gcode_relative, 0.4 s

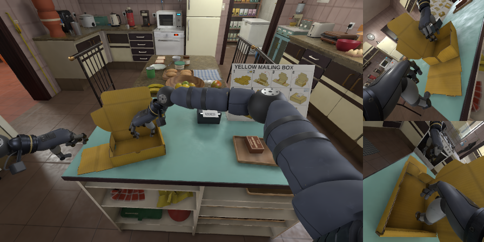R 621 -20 70, 11 1 -99, 27 96 4, 45, tips 15 17 124, 24 76 125, 6 77 125, -10 40 66, -22 39 59. L 632 242 61, 23 -23 -95, -43 85 -31, 34, tips 15 -13 112, 15 -81 113, 6 -43 74, -10 -40 66, -21 -39 59. Base. Head -19 40. Camera 131 -25 535, 73 -25 -64, -32 -95 0

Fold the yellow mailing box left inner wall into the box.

T1 G91 G1 X0.9 Y0.4 Z-49.8 A0.0 B0.0 C0.0 S44.5
T2 G91 G1 X0.2 Y3.7 Z-22.4 A-0.1 B0.0 C0.5 S35.4
